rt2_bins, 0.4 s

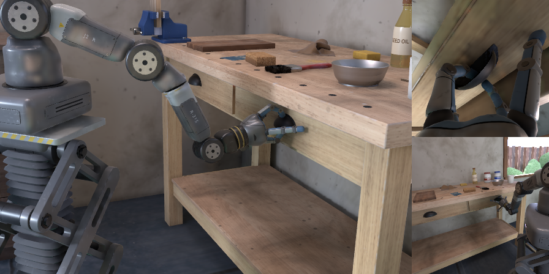R 369 -517 778, 69 -68 25, -18 17 97, 14, tips 0 -15 112, 92 0 112, 0 12 112, -92 0 112. Camera -922 -812 1132, 89 36 -30, 38 -93 0

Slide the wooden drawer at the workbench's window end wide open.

0 126 131 128 128 128 128 255 128 134 126 126 128 130 128 123 123 130 128 130
